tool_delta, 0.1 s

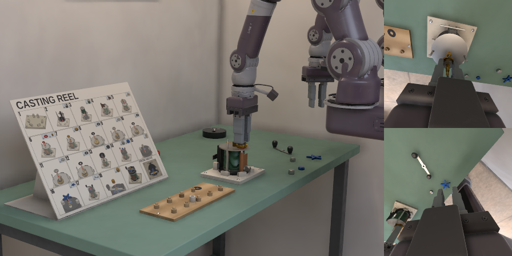R 414 327 1927, 0 100 -1, 98 0 19, 23. L 148 385 1658, 0 100 0, 57 0 82, 23. Base. Camera 1348, 0 21 98, 100 -1 0

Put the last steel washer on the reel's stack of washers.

R500500500 L500500500500500500510 B500500500
